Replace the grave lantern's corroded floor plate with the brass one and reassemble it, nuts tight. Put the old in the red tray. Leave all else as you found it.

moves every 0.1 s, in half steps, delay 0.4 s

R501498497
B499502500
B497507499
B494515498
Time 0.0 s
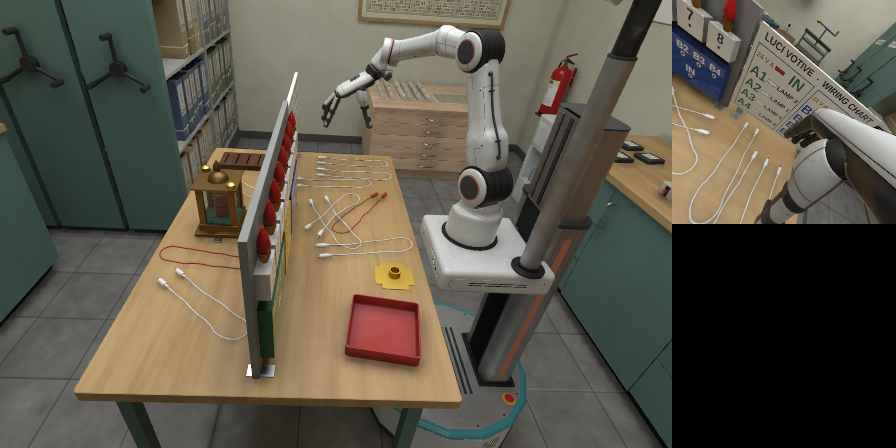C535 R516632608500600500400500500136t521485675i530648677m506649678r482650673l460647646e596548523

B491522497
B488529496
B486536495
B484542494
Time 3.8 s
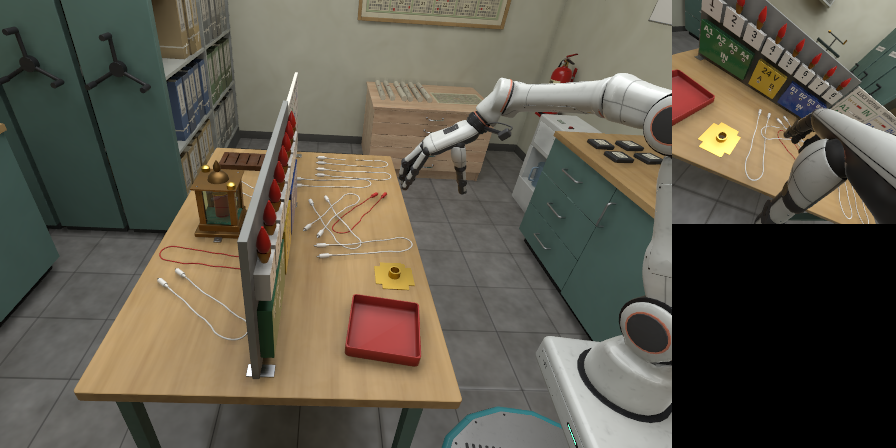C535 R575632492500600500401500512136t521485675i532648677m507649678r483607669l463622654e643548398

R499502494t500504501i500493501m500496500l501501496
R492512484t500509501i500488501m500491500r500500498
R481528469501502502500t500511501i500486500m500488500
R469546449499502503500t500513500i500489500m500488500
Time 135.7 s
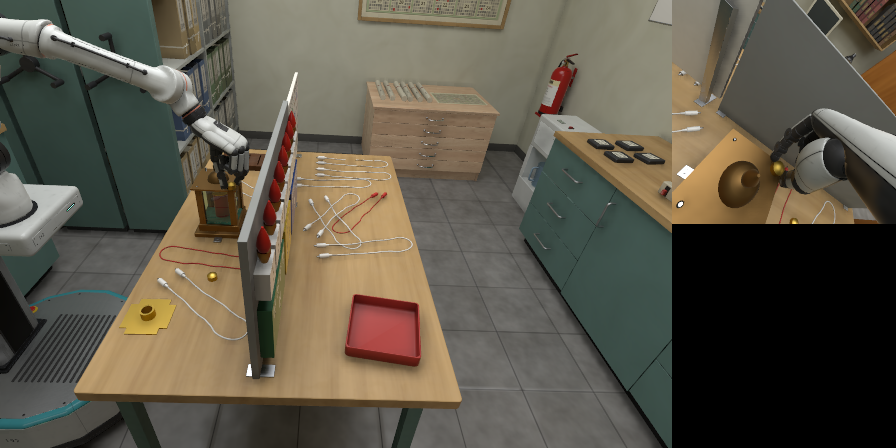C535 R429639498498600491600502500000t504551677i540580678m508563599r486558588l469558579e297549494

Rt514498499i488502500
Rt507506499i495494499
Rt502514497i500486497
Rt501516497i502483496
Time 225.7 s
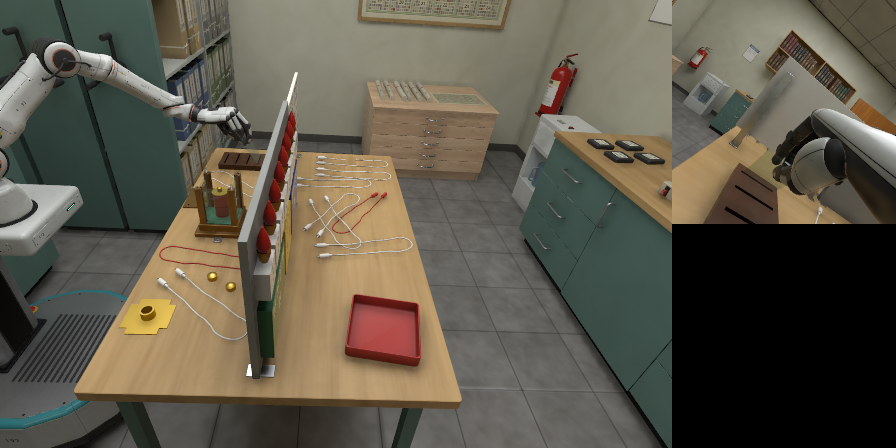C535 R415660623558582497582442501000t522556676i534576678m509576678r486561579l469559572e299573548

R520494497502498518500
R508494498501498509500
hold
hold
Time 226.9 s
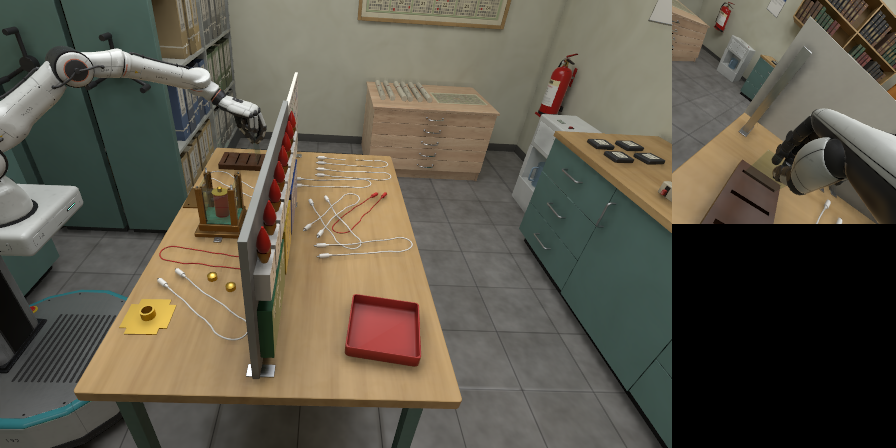C535 R425659623524597498597476501000t522556676i534576678m509576678r486561579l469559572e308579545

R497496499
hold
Rt502514496m499492496
hold
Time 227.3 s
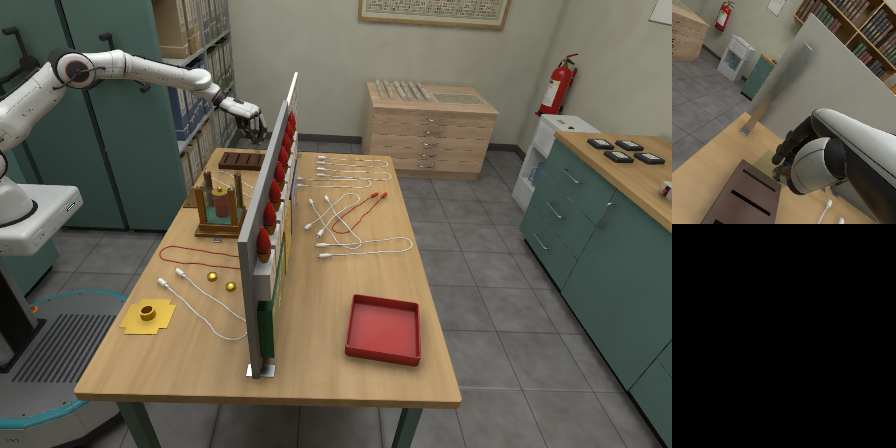C535 R425660623523597498597477501000t521556676i534576678m509576678r486561579l469559572e309579545

hold
Rt502513495m500493496
Rt501506498i499497499m500497498
Rt500499500i500501500m500501500
Rt500499500
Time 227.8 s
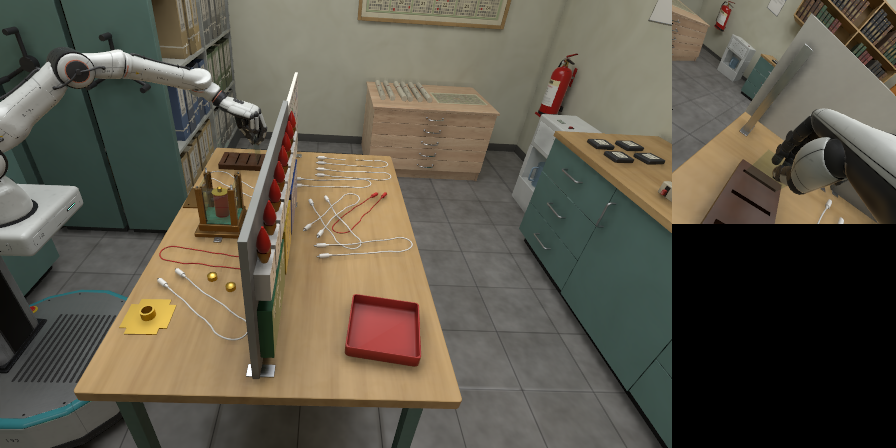C535 R425659623523597498597477501000t522556677i534576678m509576678r486561579l469559572e309579546

Rt500498500i500502500m500502500
Rt500498500i500502500m500502500
Rt500496500i500504500m500504500
Rt500492500i500509500m500509500r500498506l501498505
Rr500498505l500498504
Rt500496500r500497510l501497508
Rr500499506l500499504
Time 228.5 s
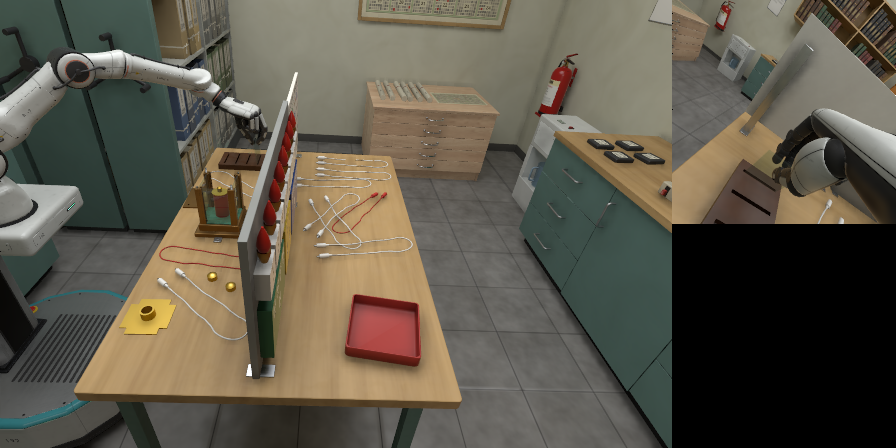C535 R425659623523597498597477501005t521553677i534579679m509579678r486561579l469559572e309579546

Rr499500505
Rr500500503l501500502
Rr500500503l501500502
Rl501500502
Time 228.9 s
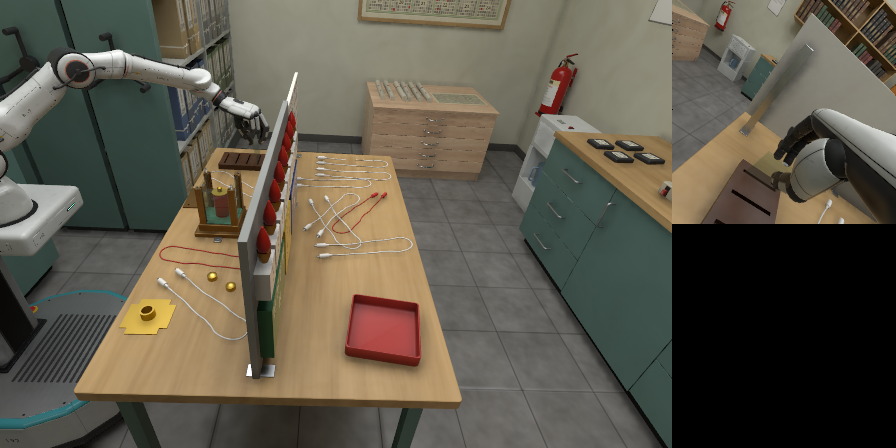C535 R425659623523597498597477501020t521546677i534587679m509587678r486558587l469556578e309579546

Rr500499502l500500503
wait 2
R498484497l501499501
R498466497
R498446485500506500500
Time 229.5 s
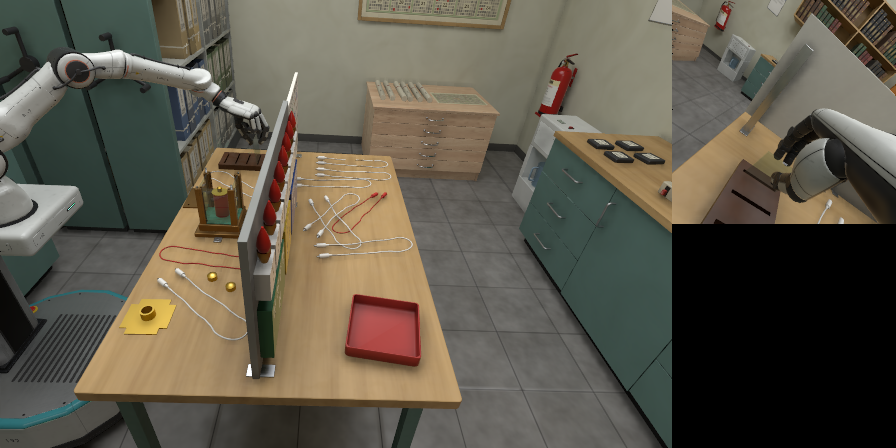C535 R425659623523597498597477501021t521546677i534587679m509587678r486557593l469556583e309579546

R496438467501512502500
R496446439500522504500t500498500i500502500m500502500
R494464417500530504500
R494474405500534504500
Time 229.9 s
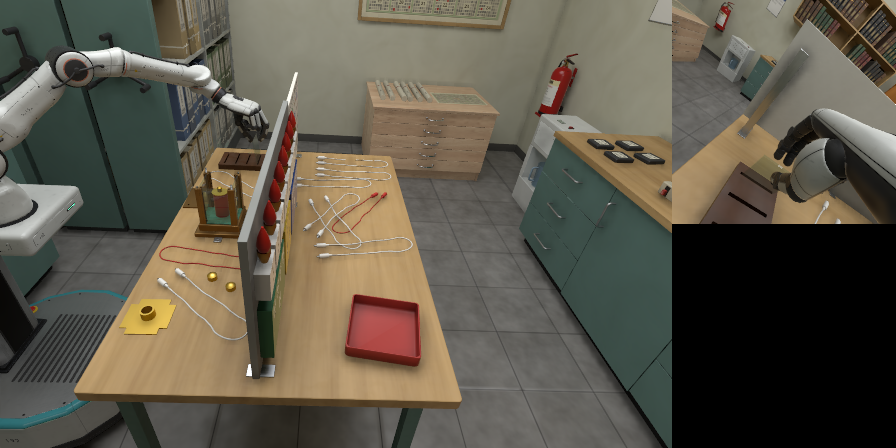C535 R425655623523597498597477501021t521546677i534588679m509587678r486557594l470555584e308578545

R493474404499534505500
R493476401500536507500
R493476404501536506500
R494476403499536505500
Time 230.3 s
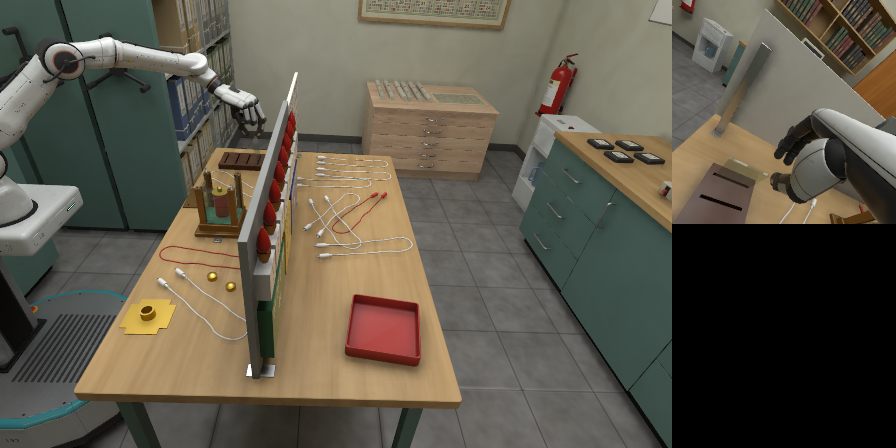C535 R424645609521598496596479483024t521544677i534589679m509589678r486557594l470555584e306572541

R493476401499536505500
R493478401501536506500
R493476401501536506500
R492476402500536504500
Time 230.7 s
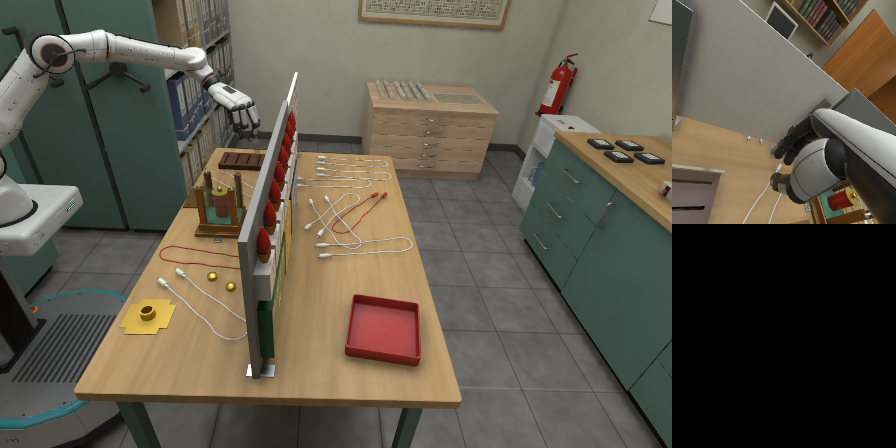C535 R423640588515599493589483458024t521544677i534589679m509589678r486557594l470555584e305566534

R492478402500536504500
R493480401501536506500
R495482400503536505500
R493488401502536503500
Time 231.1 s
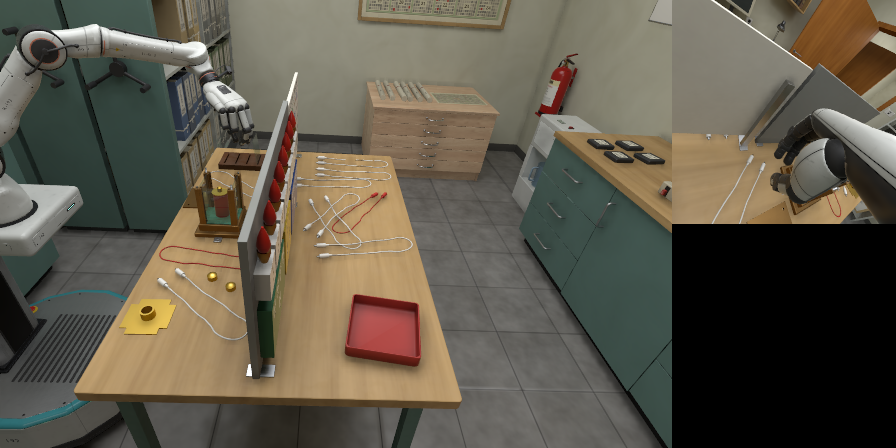C535 R421635567510599492575488435024t521544677i534589679m509589678r486557594l470555584e305563528

R492494399502536503500
R493500401502534503500
R492506399502534503500
R492512399502536503500
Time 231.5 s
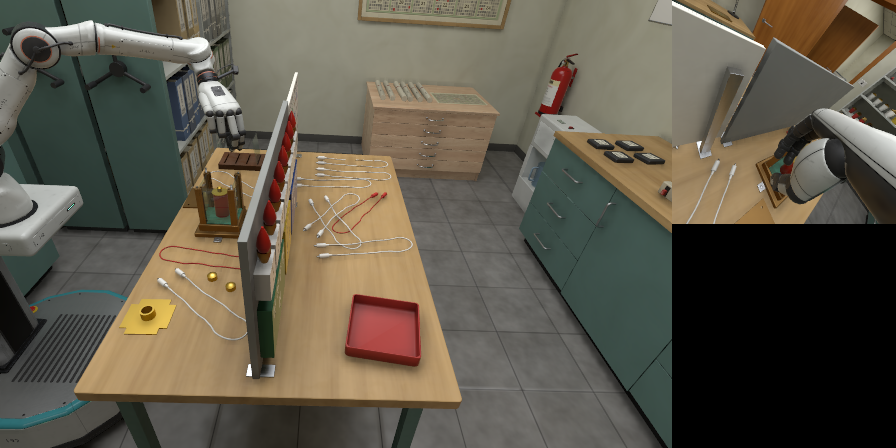C535 R420632546505600494555492417024t521544677i534589679m509589678r486557594l470555584e306560522

R492516399504536502500
R492522402504536502500
R492524402503534501500
R492520423503528501500
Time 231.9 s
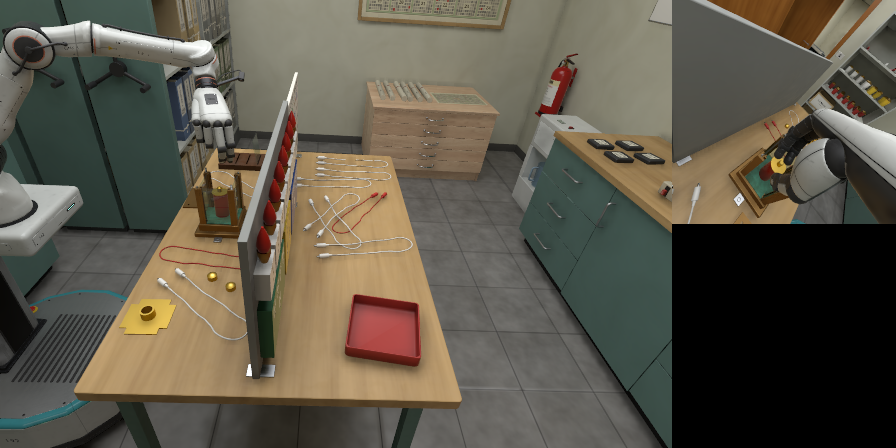C535 R418632524502600496532496405024t521544677i534589679m509589678r486557594l470555584e307559515

R493512443501520502500
R497506469498510501500
hold
hold
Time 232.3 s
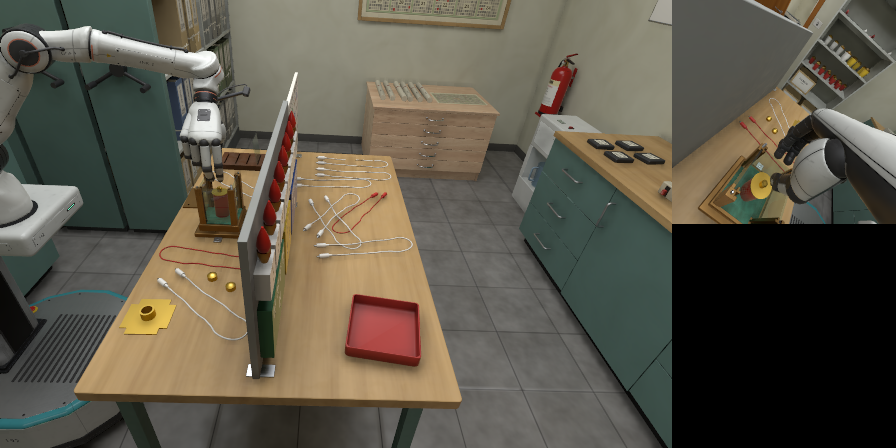C535 R417637504500600500507500400024t521544677i534589679m509589678r486557594l470555584e310559508

R497498499
hold
hold
R497498499
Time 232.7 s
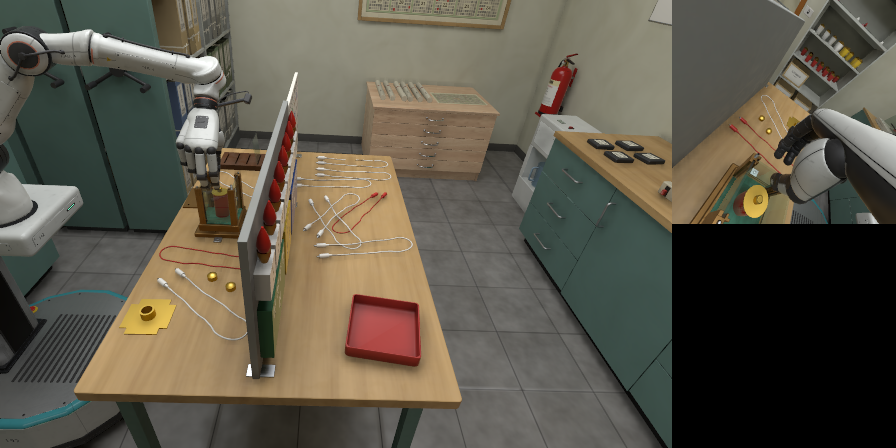C535 R417639499500600500500500400024t521544677i534589679m509589678r486557594l470555584e312560506

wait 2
R496510498
R496522498
R498538497
R498546497
R496540498502502499500
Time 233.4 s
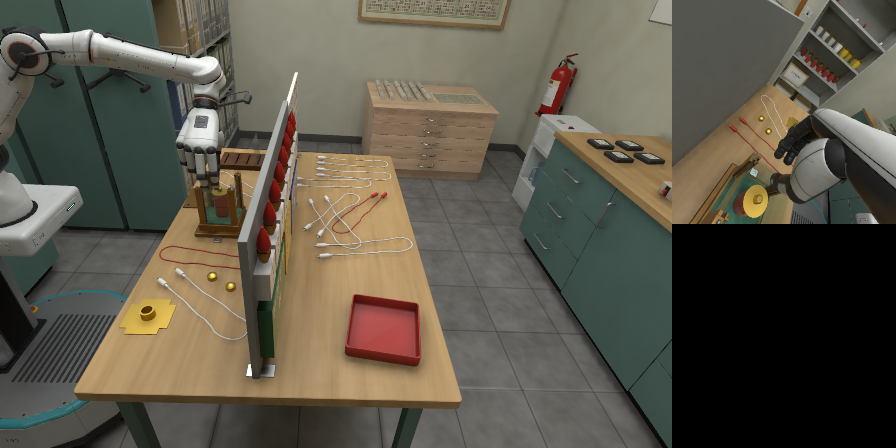C535 R416639499500600500500500400024t521544677i534589679m509589678r486557594l470555584e312560506

R497526499
R499510498
hold
hold
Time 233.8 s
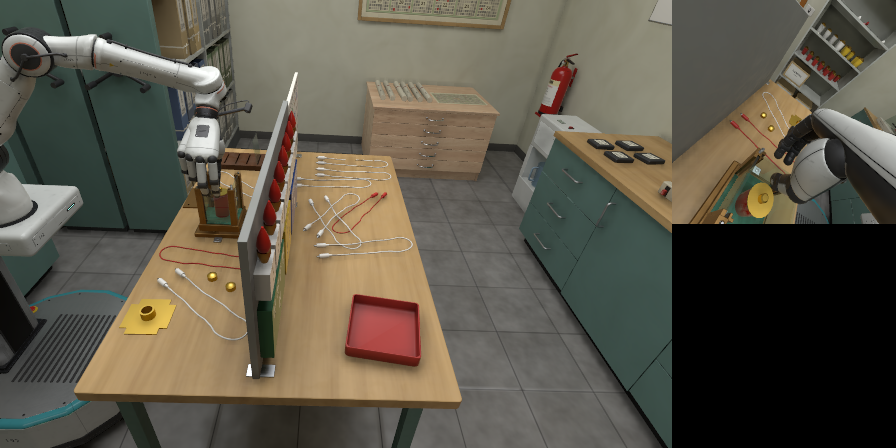C535 R416647498500600500500500400024t521544677i534589679m509589678r486557594l470555584e313561506

Rt500504500i500495500m500497500
Rt500506500i500493500m500494500
Ri500493500
Rt500505500i500493500m500494500
Rt500505500i500493500m500494500
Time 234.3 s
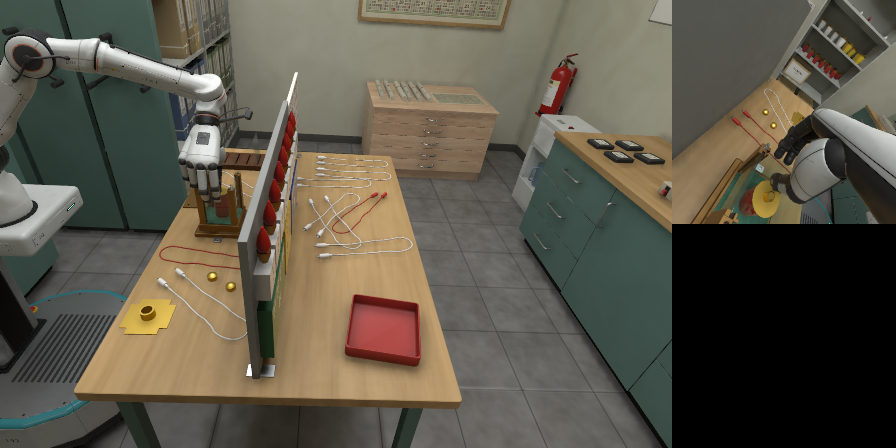C535 R416650498500600500499500400024t521544677i534589679m509589678r486557594l470555584e314562506

Rt500505500i500492499m500494500
Rt500505500i500494499m500494500
Rt500502500i500497500m500494500
Rt500505498i499496498m500498498r500500499l500500499
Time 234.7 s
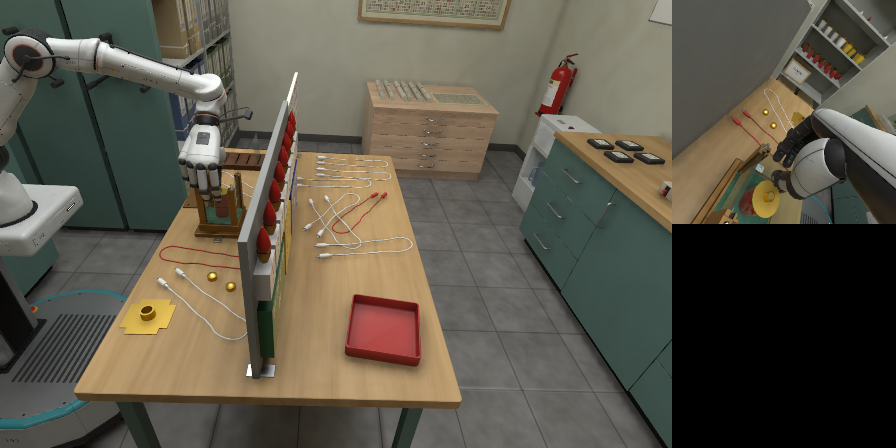C535 R416650498500600500499500400011t521550677i534582679m509583678r486557594l470555584e314562506

Rt501511496i498494497m500497497r500500496l500501497
Rt502516494i498492496m500496496l501501496
Ri498492497r500500496l501501496
Rm499494497r500500496l501501496
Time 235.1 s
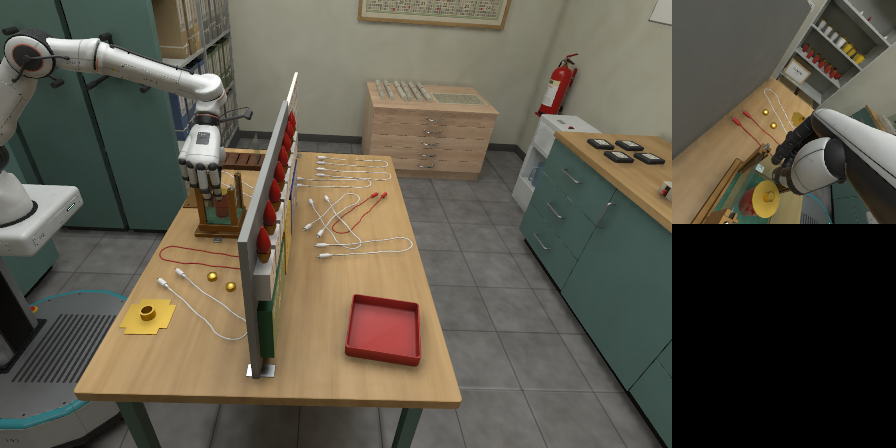C535 R416650498500600500499500400001t521553677i534576679m509576679r486557594l470555584e314562506

Ri498491497r500500496
Rr500501496l500501497
Rr500501496l500501497
hold
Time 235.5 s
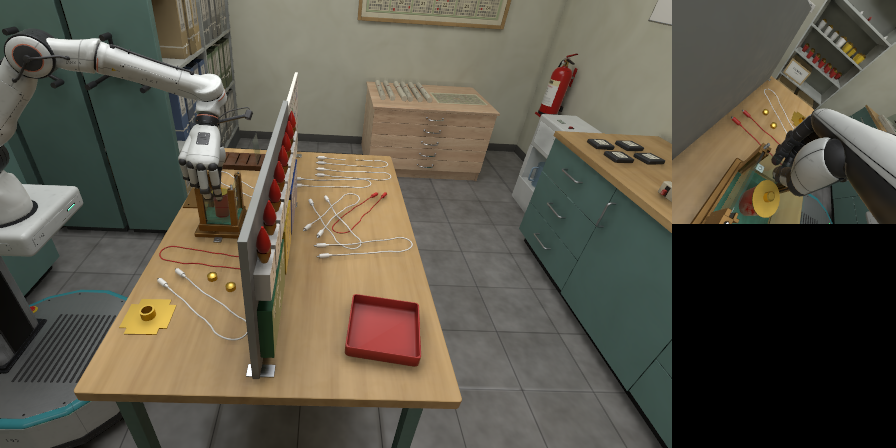C535 R416650498500600500499500400000t522555676i534575678m509576677r486557590l470556580e314562506

R497488499m500495498r499501496l500501497
R497470499
R499444498
R499416498r500502498l500501498
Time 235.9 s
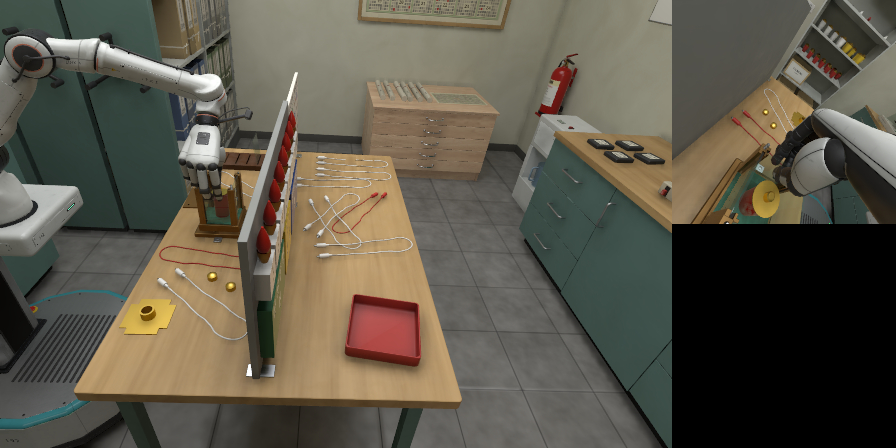C535 R416650498500600500499500400000t522555676i535575678m508576677r486557585l470558576e314562506

R499398498
R499390498
R497394499r499502499
R498400501498498501500
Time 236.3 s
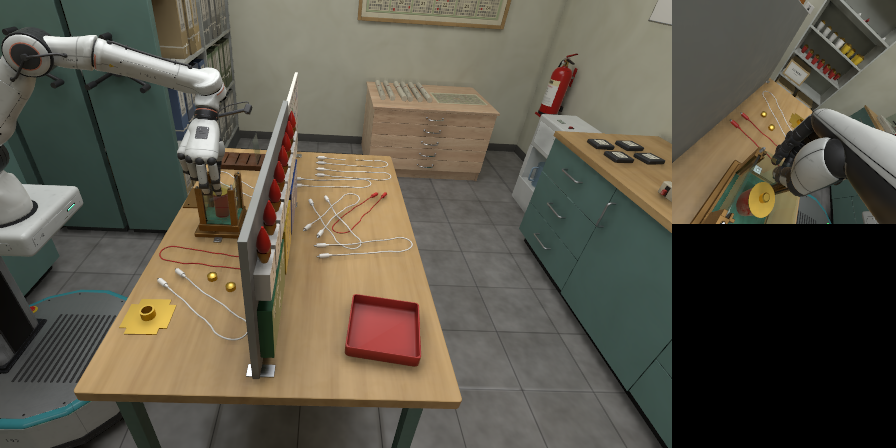C535 R416644498500600500499500400000t522555676i535575678m509576677r486558581l469559573e313560506

R497420514498490501500
R493448530501480502500
R492474545500474500500
R490488553500470500500
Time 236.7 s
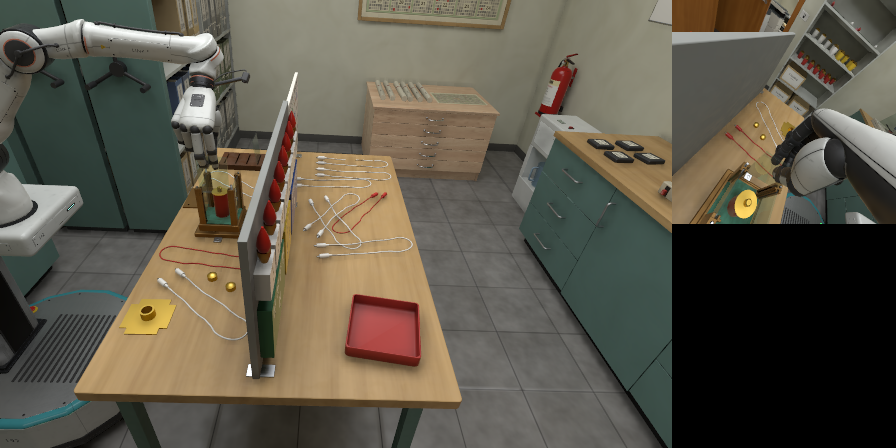C535 R416621498501600500499500400000t522555676i535575678m509576677r486560579l469560572e311559506

R489496558500466500500
R489496558500464500500
R487498559502464499500
R489498558502466499500
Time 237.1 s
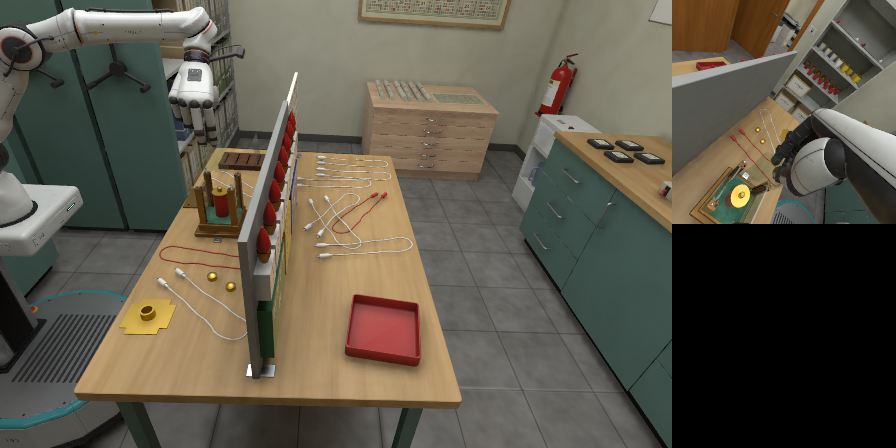C535 R415609504500600500512500401000t521555676i534574678m509576678r485561579l469560572e308557507

R487498559501466497500
R488502561501466497500
R486506565498468497500
R486514572496470493500
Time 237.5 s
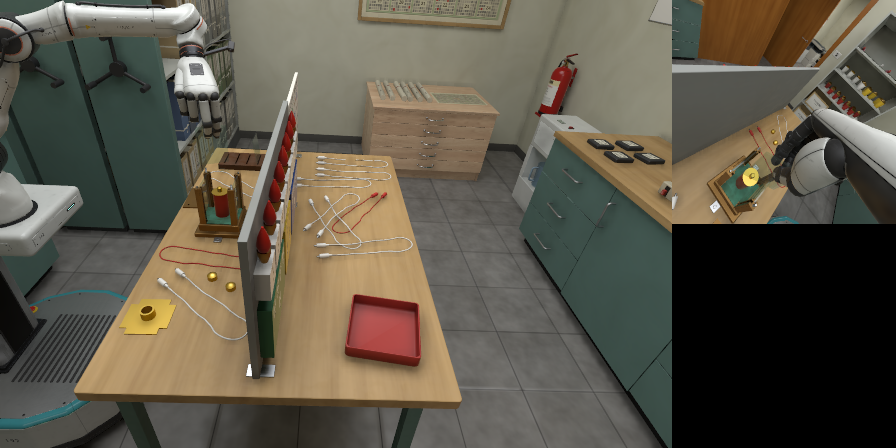C535 R413609518499600499538500408000t521555676i534574678m509576678r485561579l469560572e300553509

R484520578495470491500
R482524579492472491500
R482530581490474487500
R481538587489474486500
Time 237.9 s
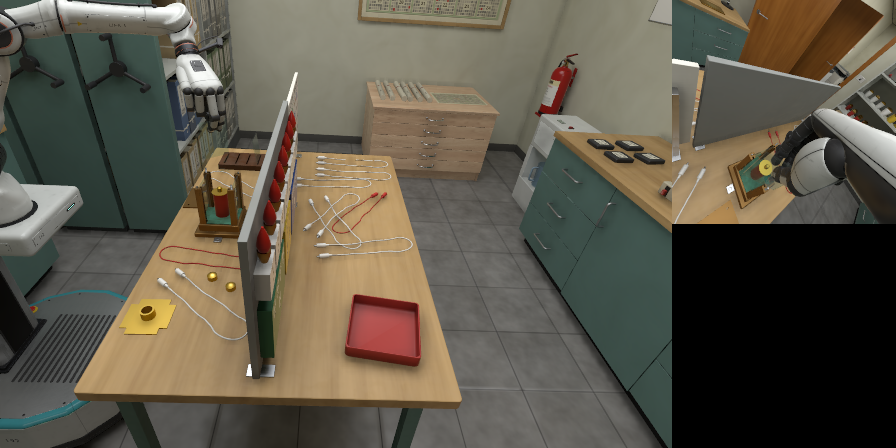C535 R411610532501600497560498420000t521555676i534574678m509576678r485561579l469560572e294550510

R480542590490474483500
R479544592490476480500
R476546592490478480500
R476548592490476480500
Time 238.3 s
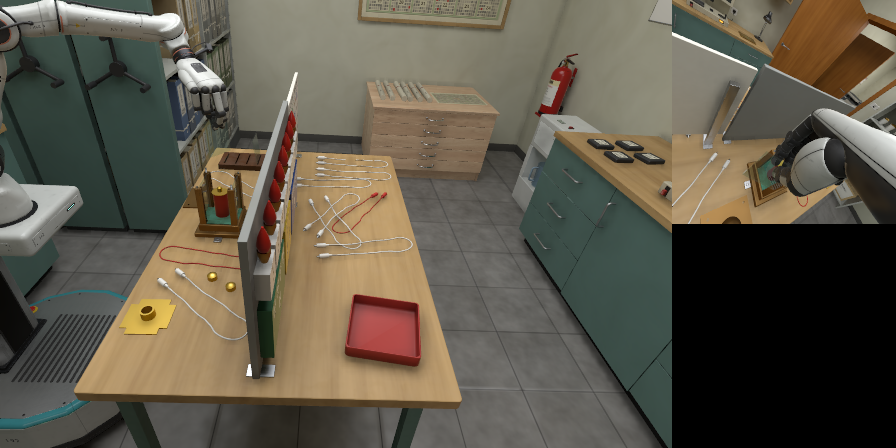C535 R409616549509599491575487435000t521555676i534574678m509576678r485561579l469560572e290549514

R479550592489476478500
R478548591491476477500
R478548591494476478500
R480548590494476478500
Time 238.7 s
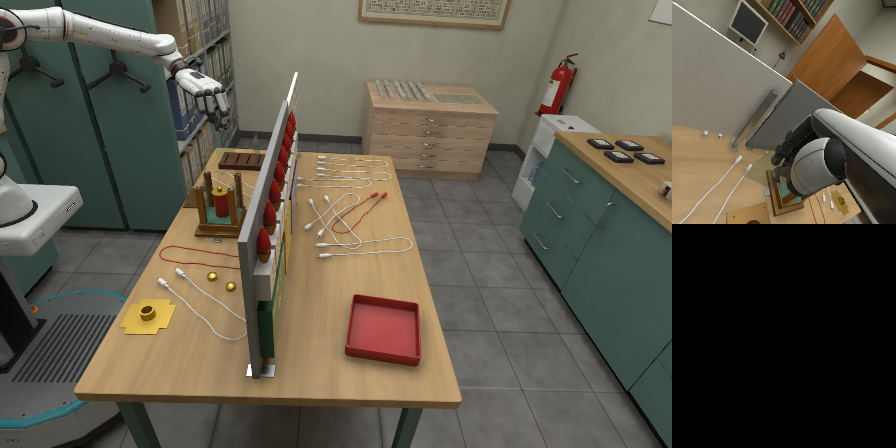C535 R405626569524596484583471452000t521555676i534574678m509576678r485561579l469560572e287550521

R479550588494476478500
R479550588495476477500
R479548588497476476500
R481548587498476478500
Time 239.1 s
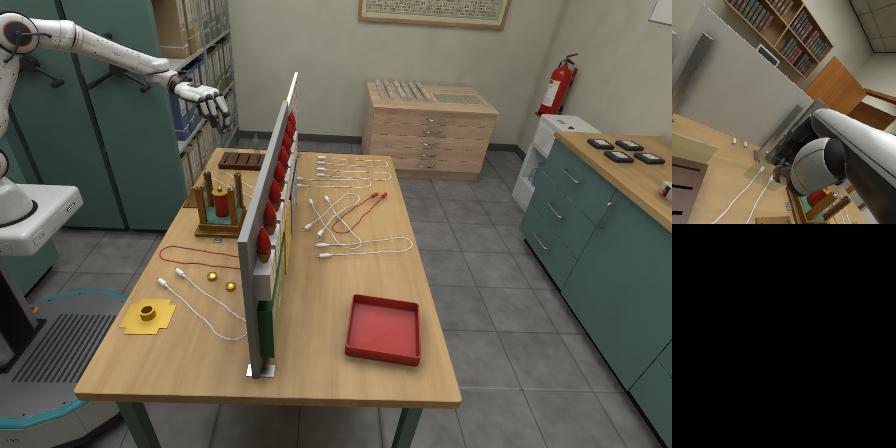C535 R402636590543589483584454470000t521555676i534574678m509577678r485561579l469560572e287555530

R484542573500478481500
R489530551501484486500
R493514527501492490500
hold
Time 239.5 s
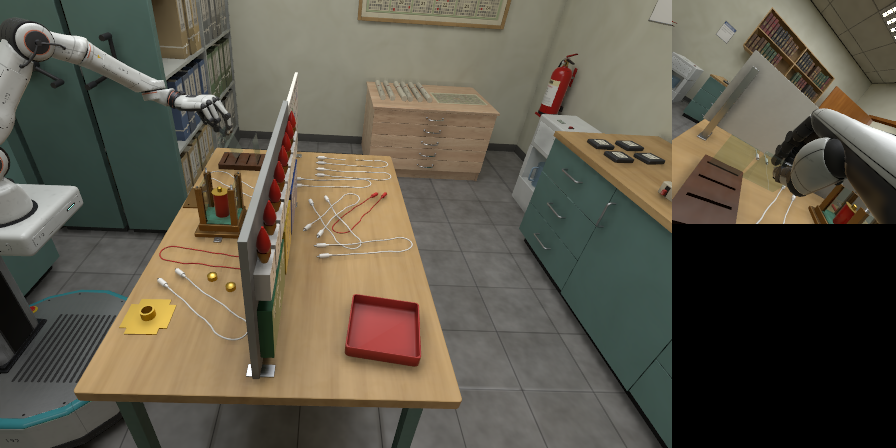C535 R399647611560579487578439487000t521555676i534574678m509577678r485561579l469560572e288562542

hold
R498496497
R499498498500498500500
hold
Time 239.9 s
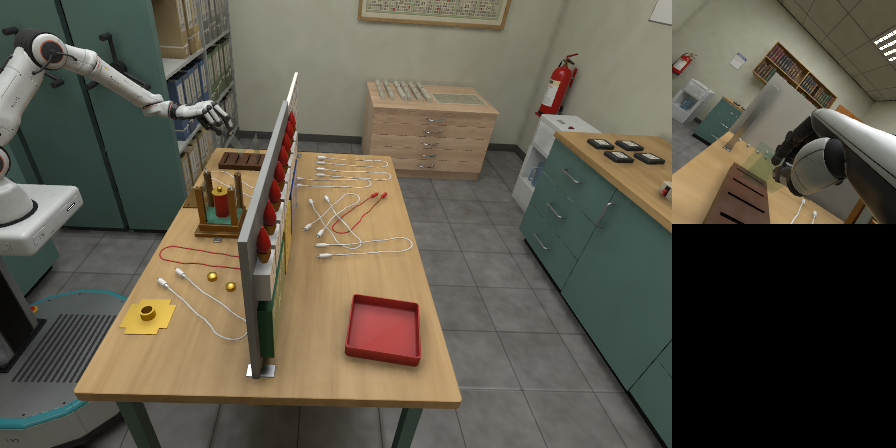C535 R397654624569572494572431497000t521555676i534574678m509577678r485561579l469560572e289569550

hold
hold
R498496497
hold
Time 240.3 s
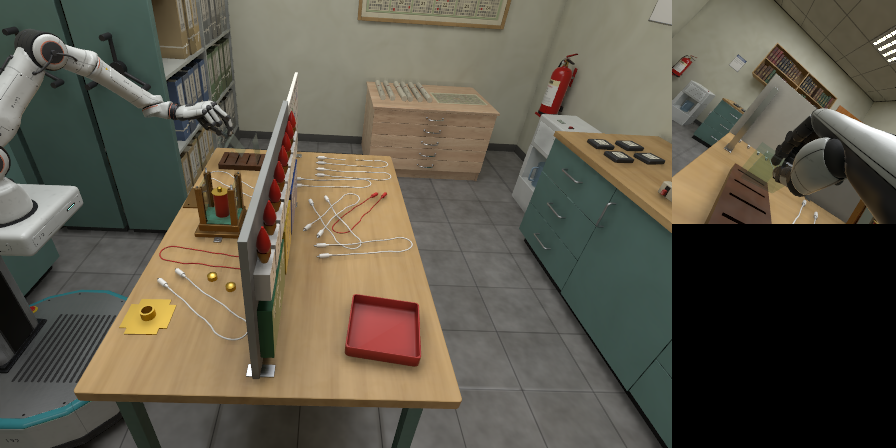C535 R397654624570572495572430497000t521555676i534574678m509577678r485561579l469560572e289569550

R500496496
hold
R499496498
Rt503514496i497491497
R499500498
R507510496504502502500
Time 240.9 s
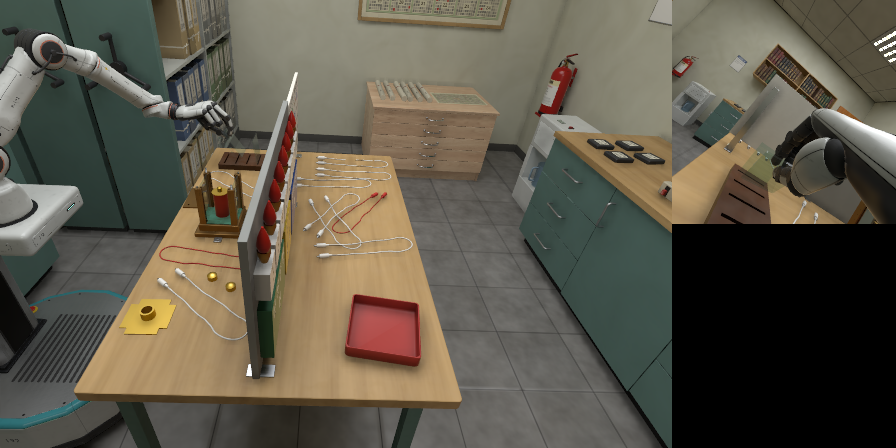C535 R397654624569572495572430497000t521555676i534574678m509577678r485561579l469560572e289569550

R513520494507504503500
R511522495
R506518499
R503512498
R503506498
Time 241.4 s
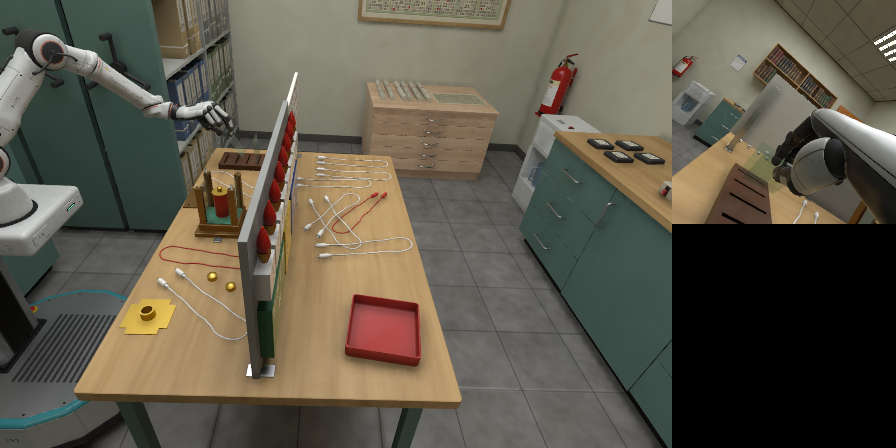C535 R398655624569572495572431496000t521555676i534574678m509577678r485561579l469560572e290570550

R503502501502498499500
R504502502504498500500
R505502497507496503500
R506498491506496506500
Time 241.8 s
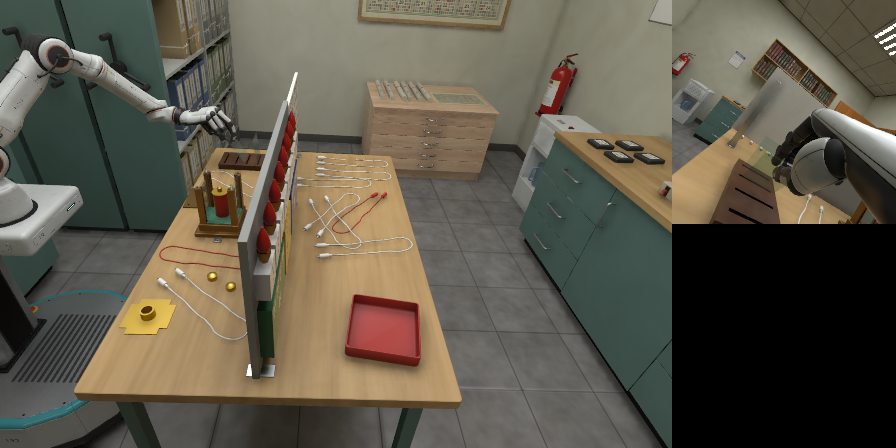C535 R400660623568573496573432494000t521555676i534574678m509577678r485561579l469560572e291572552

R515490491503498517500
R525484494501500528500
R532480495499500533500
R535482495500500535500
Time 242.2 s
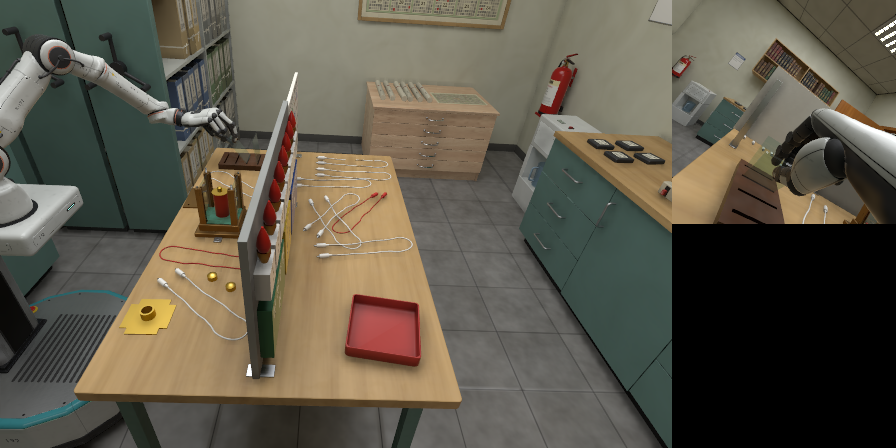C535 R401661624568573499573432494000t521555676i534574678m509577678r485561579l469560572e292572551

R537484496501500537500
R537488496500500535500
R529492498501500528500
R521494499501498521500
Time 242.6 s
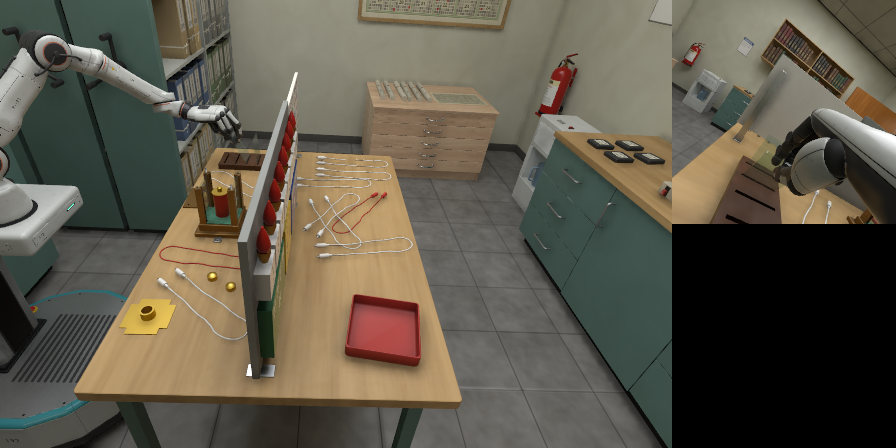C535 R405659623554584500584446493000t522555676i534574678m509577678r485561579l469560572e294569547

R509494499502498511500
hold
hold
R498496497
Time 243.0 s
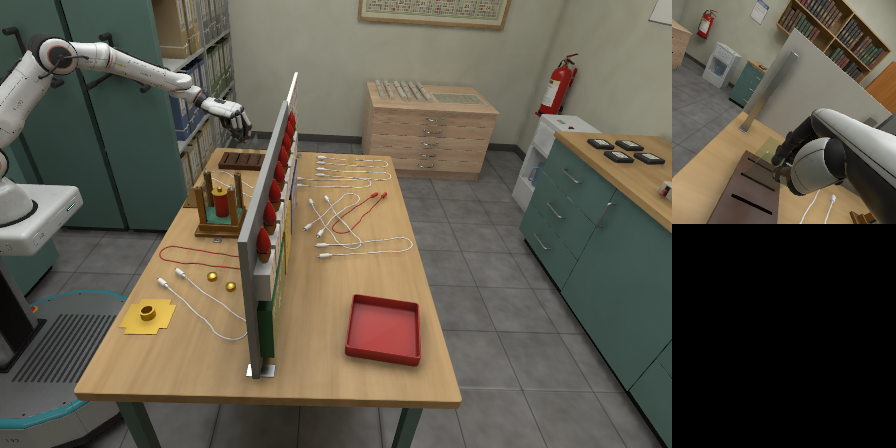C535 R412658623531595500595469493000t521555676i534574678m509577678r485561579l469560572e300571544

hold
R501498497500500500500
R503502498
R503506498
